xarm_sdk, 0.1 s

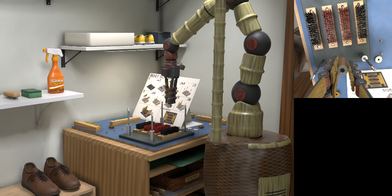R 413 193 191, 2 1 -100, 95 30 2, 20. Base. Camera -1406 1107 541, 91 -39 -17, -40 -92 1
arm.set_servo_cartesian([412.7, 193.3, 191.2, 178.8, 0.0, 107.3])
arm.set_gripper_position(126)
base.move(0.0, 0.0, 0.0)

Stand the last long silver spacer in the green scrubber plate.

arm.set_servo_cartesian([371.3, 162.8, 211.1, 179.9, 0.5, 108.1])
arm.set_gripper_position(75)
